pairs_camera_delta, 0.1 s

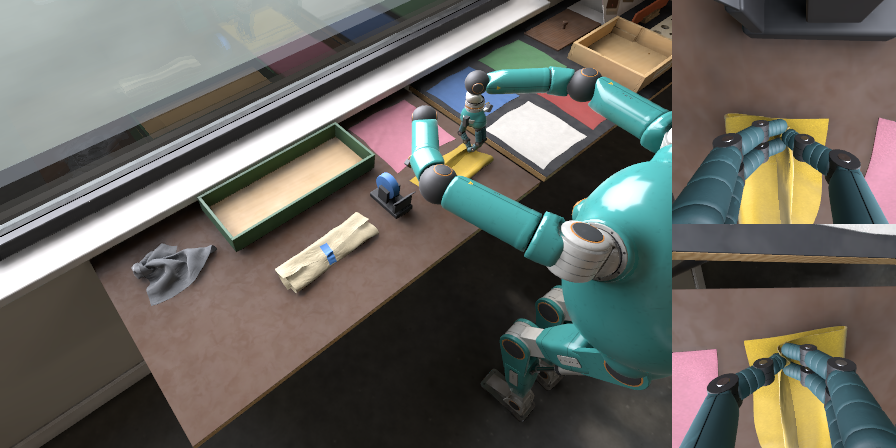R 456 -263 1557, 12 70 70, 63 49 -60, 0, tips 0 -6 142, 12 6 145, -12 6 145. L 284 -137 1468, 14 69 71, -62 -49 61, 0, tips 0 6 143, 12 -5 145, -12 -5 145. Base. Camera 1119, -2 -60 -80

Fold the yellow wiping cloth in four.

R: position x=-2 y=-2 z=+0 grip=+9 thumb thumb_x=+0 thumb_y=-9 thumb_z=+3 index index_x=+0 index_y=+8 index_z=+2 middle middle_x=+0 middle_y=+8 middle_z=+2 | L: position x=-2 y=-1 z=+1 grip=+8 thumb thumb_x=+0 thumb_y=+9 thumb_z=+3 index index_x=+0 index_y=-9 index_z=+2 middle middle_x=+0 middle_y=-9 middle_z=+2 | base forward=+0 left=+0 turn_left=+0.0
